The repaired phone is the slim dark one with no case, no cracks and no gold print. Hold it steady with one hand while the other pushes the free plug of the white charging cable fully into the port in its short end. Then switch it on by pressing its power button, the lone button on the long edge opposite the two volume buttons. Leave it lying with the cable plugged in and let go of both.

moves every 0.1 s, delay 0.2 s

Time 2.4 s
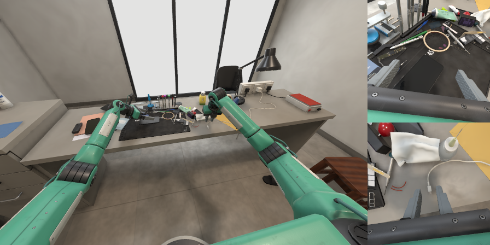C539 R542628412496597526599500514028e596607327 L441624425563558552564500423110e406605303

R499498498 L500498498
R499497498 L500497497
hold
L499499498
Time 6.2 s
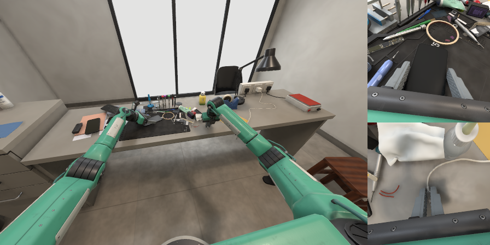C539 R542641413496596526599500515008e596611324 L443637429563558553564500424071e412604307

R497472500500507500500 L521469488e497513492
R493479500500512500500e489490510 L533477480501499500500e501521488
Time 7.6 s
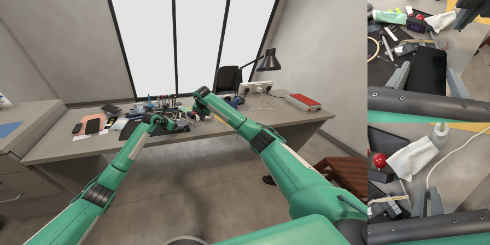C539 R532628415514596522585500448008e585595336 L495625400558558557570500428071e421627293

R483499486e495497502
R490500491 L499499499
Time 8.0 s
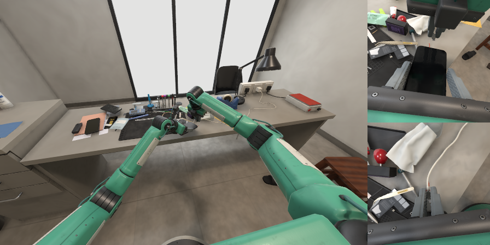C539 R524627411517596521577500437008e583592338 L506624394558557558570500429071e426630291

R500499499500500500500
hold
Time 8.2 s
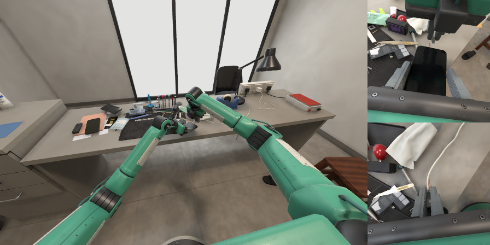C539 R524628410516596521577500437008e582592338 L506625394558557558570500429071e427630291

hold
R499502498495500504500
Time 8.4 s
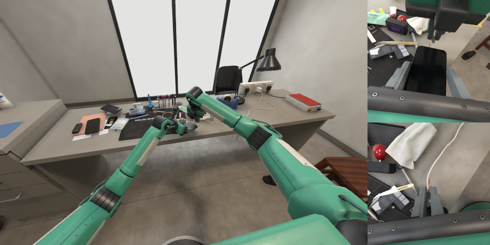C539 R524628410516597520577500437008e582592338 L506625394558557558570500429071e426630291

R499505497491500508500
R499506497494500506500
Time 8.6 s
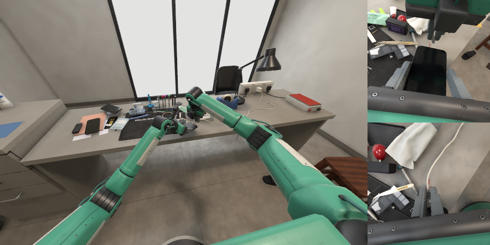C539 R524628410516597521577500437008e582592338 L506625394558557558570500429071e427630291

R499504497
L500498499500500500500
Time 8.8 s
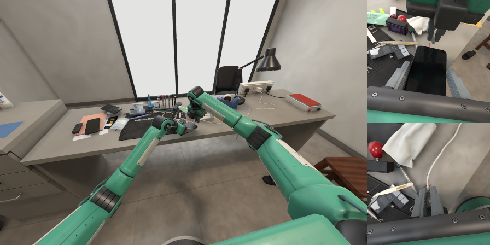C539 R523629410511598514577501437008e582593337 L506625394558557558570500429071e427630291

R499500498
hold
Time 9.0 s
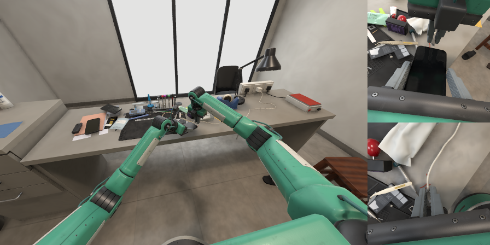C539 R523630410509599512577501437008e582594337 L506625394558557558570500429071e426629291

R499499499
hold
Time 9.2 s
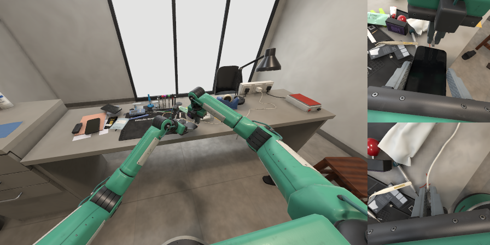C539 R523631409509599512577501437008e582594337 L506625394558557557570500429071e427629291

hold
hold
R500498498
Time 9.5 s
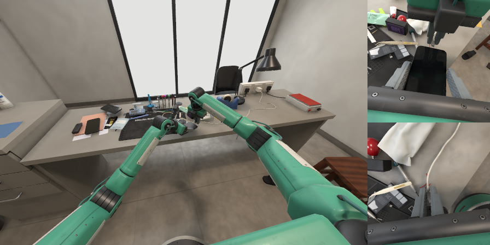C539 R523631410509599512577501437008e582594337 L506625394558558557570500429071e427629291

hold
hold
hold
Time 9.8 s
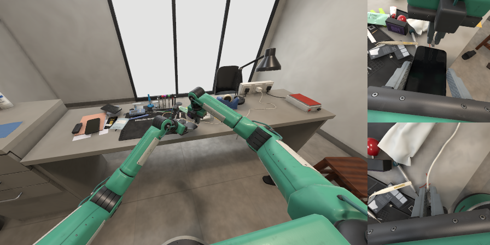C539 R523631409509599513577501437008e582594337 L506625394558558557570500429071e427629291

R498498498
R497498496
R496498496
R496498496
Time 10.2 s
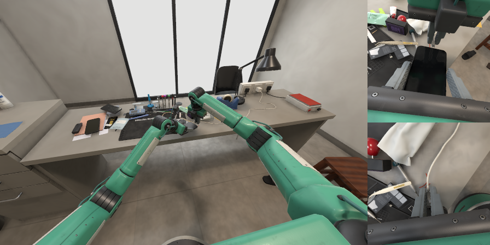C539 R523630409509599512577501437008e582594337 L506625394558558557570500429071e427629291

R496498497
R497498497
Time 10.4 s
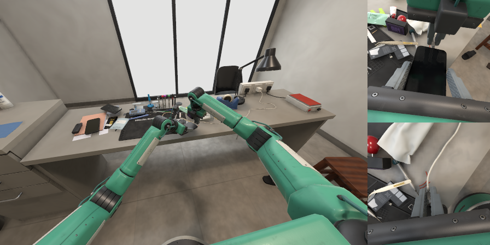C539 R522630409509599513577501437008e582594337 L506625394558558557570500429071e427629291

R496499499
R495499500
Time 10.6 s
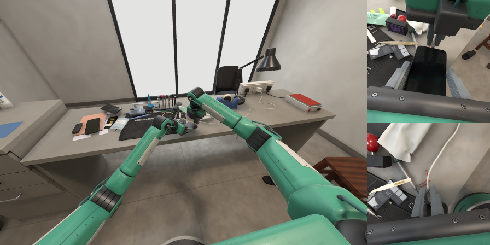C539 R522630408509599513577501436008e582594337 L506625394558558557570500429071e427629291

R495498501
R496498502
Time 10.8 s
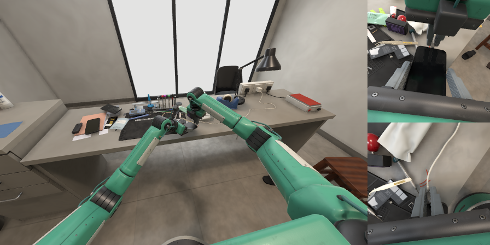C539 R521630408509599513577501436008e581594337 L506625394558558557570500429071e426629291

R497498500499504500500
R499498498499508500500
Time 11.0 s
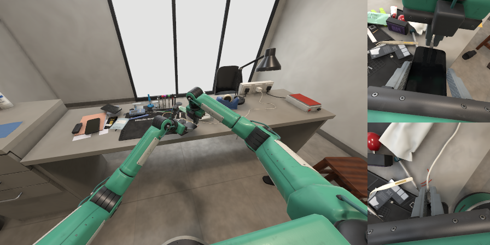C539 R520630409509599512577501437008e581594337 L506625394558558558571500429071e427629291

R499498496500509500500
R499498495500509500500
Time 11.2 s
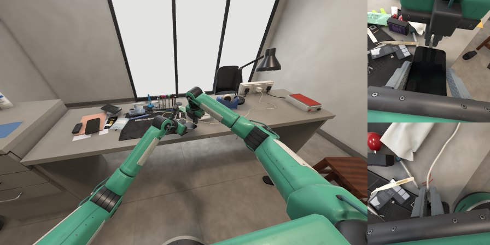C539 R520630409510599511576500435008e579593338 L506625394558558558571500430070e427629291

R499498493500506500500
R498498492500503500500
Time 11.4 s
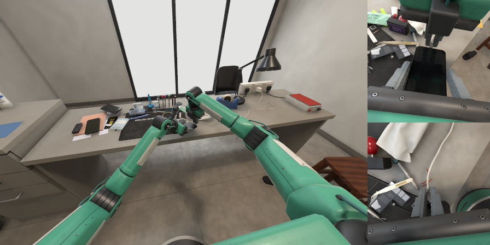C539 R520630408511599511571500430008e579594338 L506624394558558558571500429070e427629291

hold
hold
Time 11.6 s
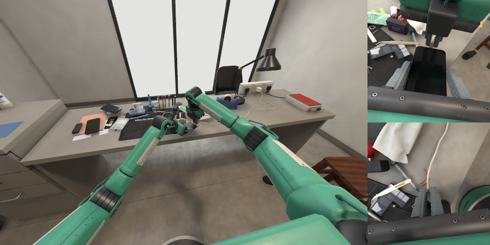C539 R521630408512599510568499426008e579594338 L506624394558558557570500429070e426629291

R497498496499500501500 L500499501
hold
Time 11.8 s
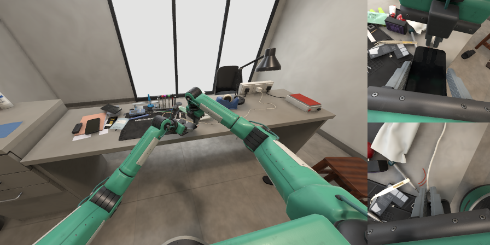C539 R521630407512599510567500426008e579594337 L506624393559558557570500428070e426629291

hold
R495498495499498500500
R492497494500496501500
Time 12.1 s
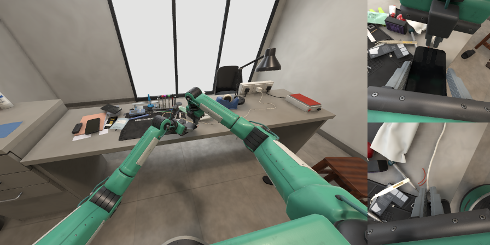C539 R521630407512599510566500425008e579594337 L506624393559558557570500428070e426629291

R490497493
R490497491e498496502
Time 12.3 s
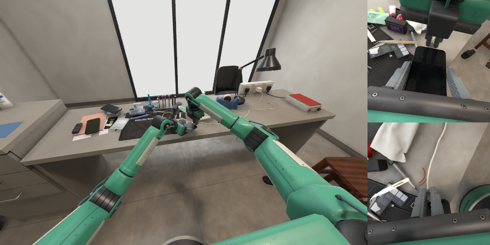C539 R520630407512599511567499426008e579594337 L506624393558558557570500428070e426629291

hold
R494497494498499501500
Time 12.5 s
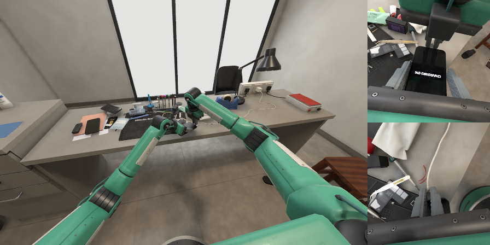C539 R519630406512599512569500427008e580595337 L505624393558558557570500429070e426629291

R494498494
hold
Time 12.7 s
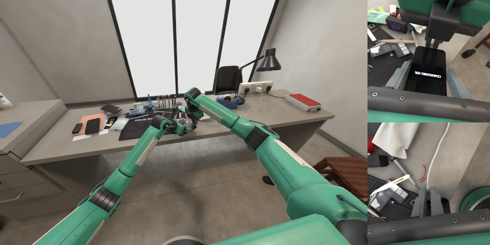C539 R519630406512598512568500427008e580593338 L505624393558559556570500428070e426629291

R494497495
R498498498
R502499501
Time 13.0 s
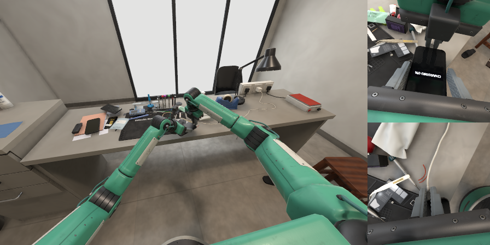C539 R519630406513598512569500427008e580593338 L505624393558559556570500428070e426629291

R504499502
R503499502
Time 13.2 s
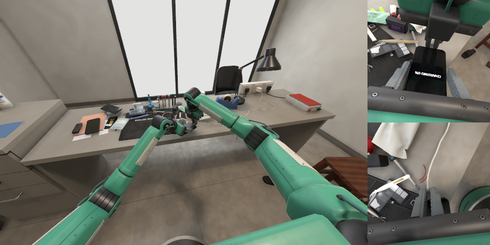C539 R519630406512599511569500427008e580593338 L505624393558558557570500429070e426629291

hold
hold
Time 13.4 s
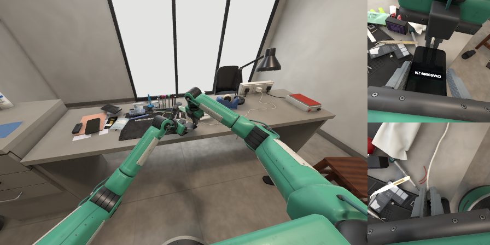C539 R520630407511599510569500428008e580593338 L506625394558558557570500429070e426629291

R500498499
R499498498500500500518
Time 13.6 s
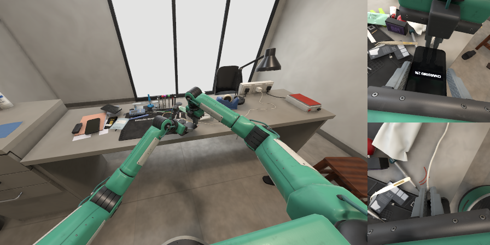C539 R520630407511599510569500428008e580593338 L506625394558557557570500429070e427629291

hold
hold
hold
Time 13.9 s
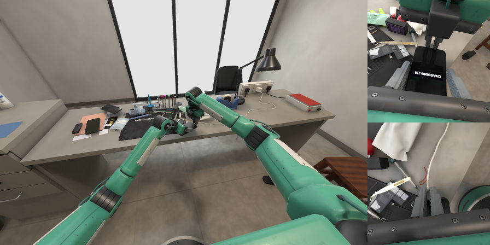C539 R520630407511599510569500428012e580593338 L506625394558557557570500429070e427629291

hold
hold
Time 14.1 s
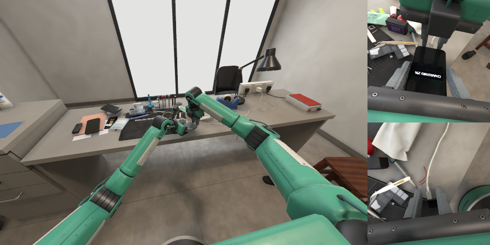C539 R520630407511599510569500428026e580593338 L506625394558558557570500429070e427629291

R499488499
R496480499500501500540
R478485500499506504540
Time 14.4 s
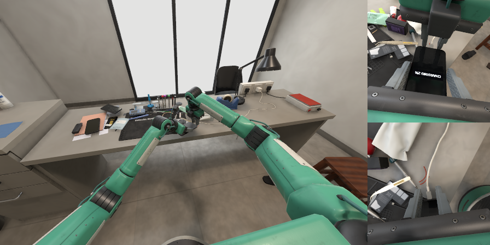C539 R520630407511599510569500428026e580593338 L506625394558558557570500429070e427629291

R459497502498512508540 L496498500500501500500
R450503503497514510538 L481500505501506499500
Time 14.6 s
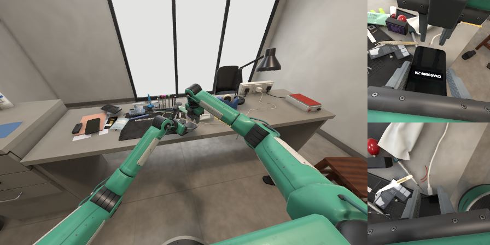C539 R518625407510599510568500427043e579591339 L506625394558558557570500429070e426629291

R449505503496514510500 L465502511501511498500
R449506503496515510500 L456503513501514498500
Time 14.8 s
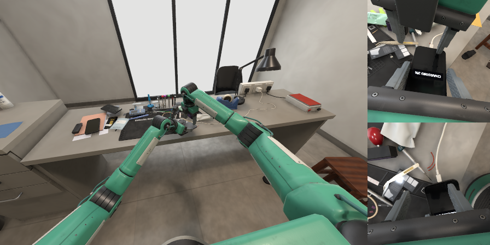C539 R508625408504600507560503420082e573591340 L505625394559558556569500428070e426629291

R450507503496515509500 L455502513502515498500e479487506
R451509503495514509500 L456504513502514498500
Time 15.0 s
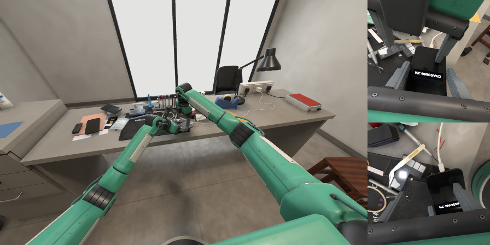C539 R497627409497600503551504414092e564591341 L497626397565556551562500421070e421627292

R451511503494513509500 L458504513502514497500
R452514501495512508500 L458505513502514497500
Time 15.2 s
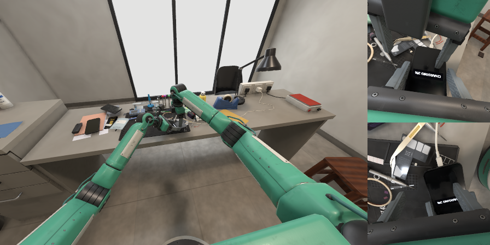C539 R487629410491600500540504409092e555590341 L487627400571555544552500415070e416625293

R456515499496510507500 L459505513502513497500
R474511498498506504500 L461508513501512498500
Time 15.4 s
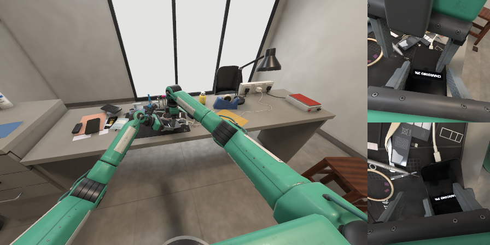C539 R477631411485599496531501405091e545588340 L477629403577553536543500410071e413621295

R492505498 L465508512501511498500
R503506497 L475512509501506499500
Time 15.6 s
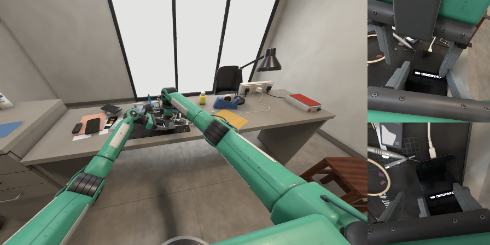C539 R468634411480598494525499403091e536585339 L469631406581551529533500406070e411617297

R506509494 L484514507
R504510497 L496510501
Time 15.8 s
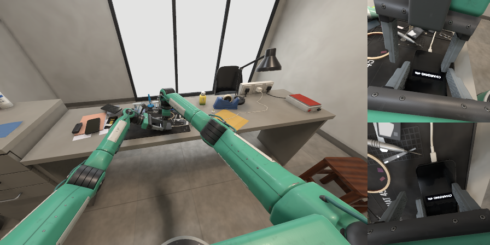C539 R466635412479598496523501403090e533584338 L463633407585549521524499403070e412611302

R502509499500500500463
R501506498
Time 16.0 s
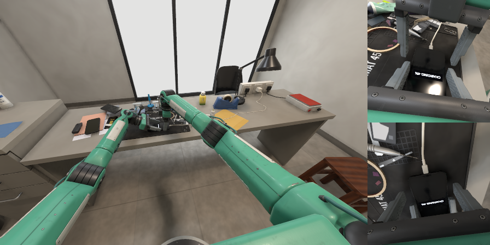C539 R467638411480598495524500403092e534586338 L460636409584549522525500403070e412609303

hold
hold
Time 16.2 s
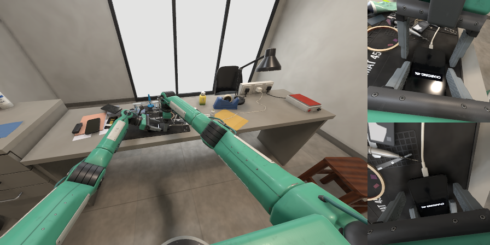C539 R467640411480598495523500403082e533587338 L460636409584549522525500403070e413609304

hold
hold
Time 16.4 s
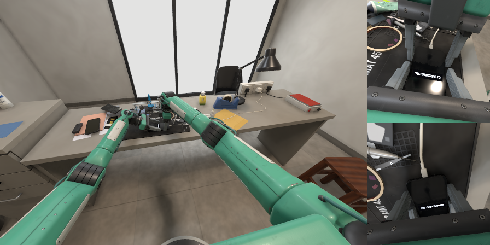C539 R467640411480598495523500403070e533587338 L460636409584549522525500403070e413609304

L501501498500501501522
L498501497
L483500495500500501500
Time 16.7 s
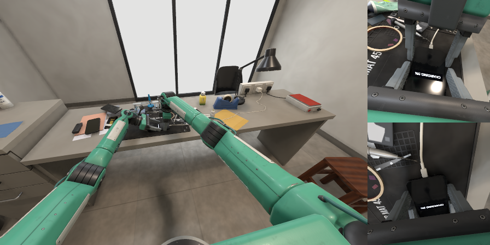C539 R467640411480598495523500403070e533587338 L460636409584549522525500403070e413609304

L470499494
L476499497
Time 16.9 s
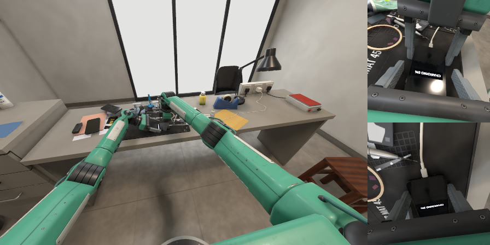C539 R467640411480598495523500403070e533587337 L459637409584550522525500403092e412608304

L491500502
L500500505
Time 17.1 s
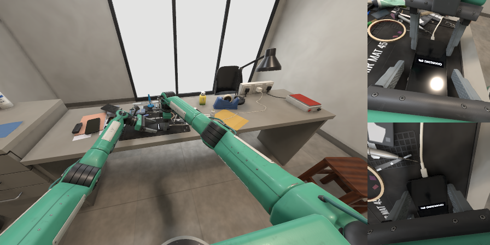C539 R467640411480598495523500403070e533587338 L452637408584550522525500403092e409608302

L501499505
L500499502
